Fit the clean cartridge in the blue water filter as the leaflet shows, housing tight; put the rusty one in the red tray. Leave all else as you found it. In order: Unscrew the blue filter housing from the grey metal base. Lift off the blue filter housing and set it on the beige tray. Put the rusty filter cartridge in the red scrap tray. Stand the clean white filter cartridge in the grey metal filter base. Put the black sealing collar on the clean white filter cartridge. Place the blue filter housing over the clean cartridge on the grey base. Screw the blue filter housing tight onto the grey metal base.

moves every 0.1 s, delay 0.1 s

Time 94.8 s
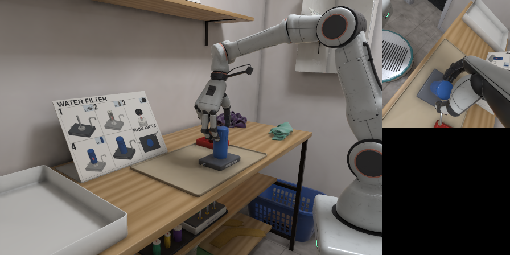C514 R532566510522592533446540425073t522519677i534614678m508613678r486557594l470555584e602478442

R504505498499462499500
R503503499499472498500
R502501499499486498500
hold
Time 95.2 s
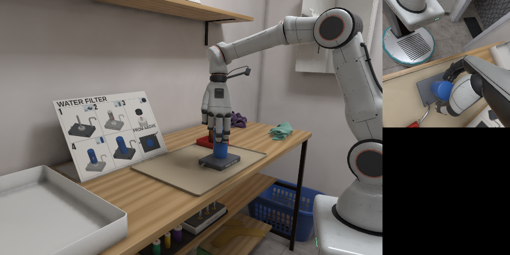C514 R532568509500592539497539408073t522519677i534614678m508613678r486557594l470555584e600478443

hold
Ri499499499
R501499500500501500500t500505500i499495499m501495500
R501499500500502500500i500495500
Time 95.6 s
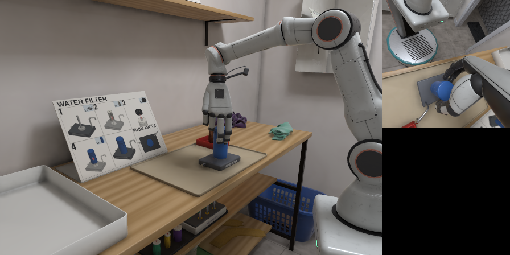C514 R532568509500592539500539408073t522519677i534614678m508613678r486557594l470555584e599479444

R501499500500502500500t500505500i500496500m500496500
R500499499500502500500t500504500i500496500m500496500
R500499499500502500500t500504500i500495500m500496500
R501500499500502500500t500499500m500496500
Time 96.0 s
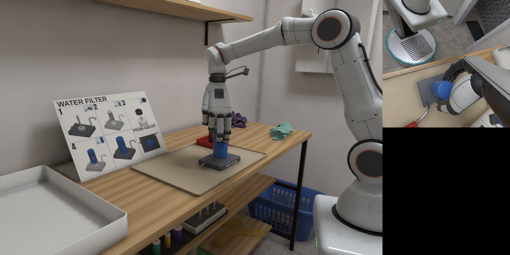C514 R532568509501592539497539408062t522524677i534608678m509608678r486557594l470555584e599479444

R501500499500503500500t499500500i500501500m500501500
R500499500500506500500t501511498i499497499m500497499r500500498l501500499
R499499500501513501500t502523496i499492499m500492498r500500496l501501496
R499500500501521501500t503529494i499487498m499487497r500500496
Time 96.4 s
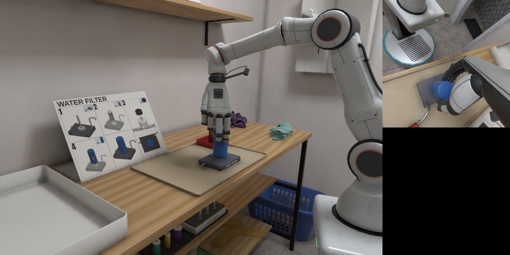C514 R532568509504592538492539408060t521525677i534606678m509606677r486557593l470555584e599479444

R498499500501533500500t502527495i499487498r500500496l501501496
R497499501501542500500t502528495i499487498m499486497r500500496l501501497
R497500502501546501500r500500496l501501497
R497500503502546501500t503528494r500501496l500501497
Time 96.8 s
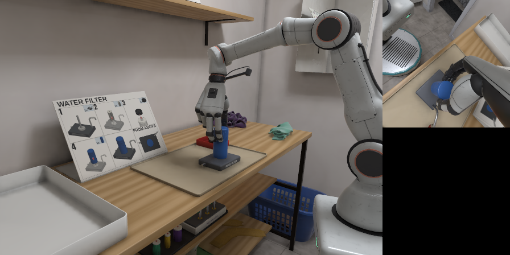C514 R532568509521592532452538421056t521527677i534604678m509605677r486557588l470557579e600479444

R498500504503546500500r499501496l500501497
R499500504503546500500
R500500504502545500500r499501496l500501497
R501500504502545499500
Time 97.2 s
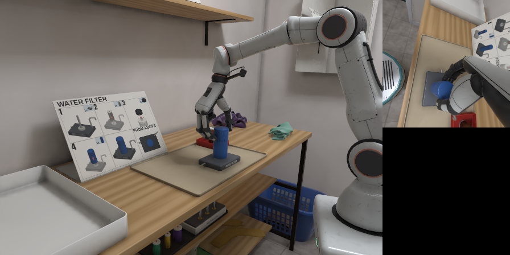C514 R531568510537592510412538471056t522526677i534604678m508604678r486558583l470558575e603477443

R501500504503544499500
R502500504503543499500t502528494r500502499l500501499
R503500503502542498500
R503500503501541498500
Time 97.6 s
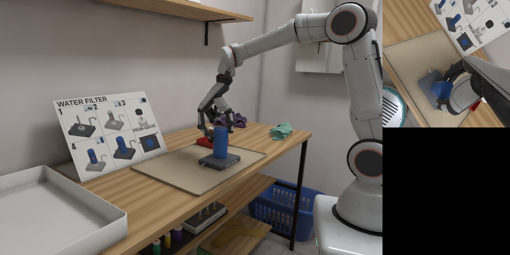C514 R531568511535593485413538533056t522527677i534604678m508604678r486559580l469559573e607475439

R503500503501542498500
R504500502500542498500
R504500502500542498500
R505500501500542497500
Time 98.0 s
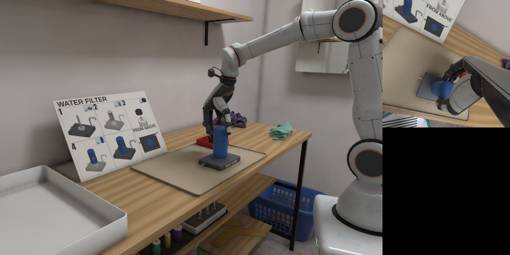C514 R532568511518593467450538578056t522527677i534604678m508604678r486560580l469560572e609474435

R505500501499543497500
R505500500499544498500
R506500499499546498500
R506500498498549499500
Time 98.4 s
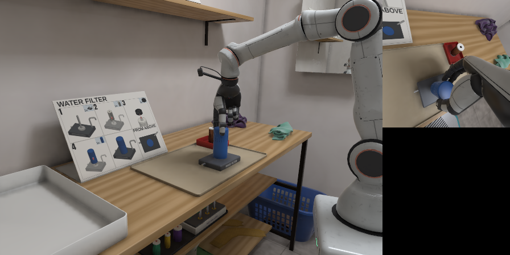C514 R532568511494593463509538592056t522527677i534604678m508604678r486560580l469560572e609474433

R505500497498551499500
R505500496498554499500
R504500496498554500500
R503500495497554500500
